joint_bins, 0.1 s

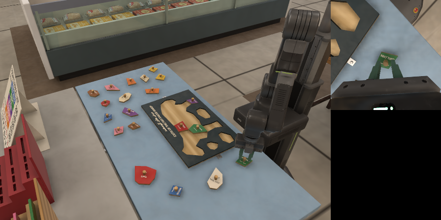R joints -41 34 115 0 31 -5, 360 175 34, 0 0 -100, -72 69 0, 28. Torso joints 430. Base. Camera 1024 684 945, -36 -68 -64, -88 47 -1

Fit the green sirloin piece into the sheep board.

128 130 128 128 126 128 66 128 128 128 128
